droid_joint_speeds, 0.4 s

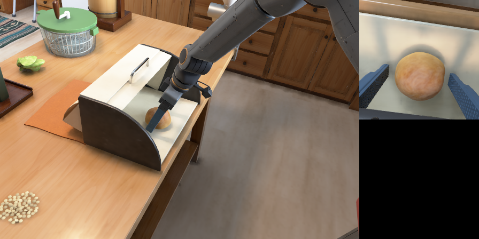R joints 29 46 96 30 21 -55, 666 -301 31, 37 0 -93, 1 100 0, 110. Torso joints 710. Camera 367 453 702, 22 -74 -64, -93 -36 10

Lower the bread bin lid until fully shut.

[0.04, -0.17, 0.09, -0.04, 0.11, 0.05, 0.14, 0.000]
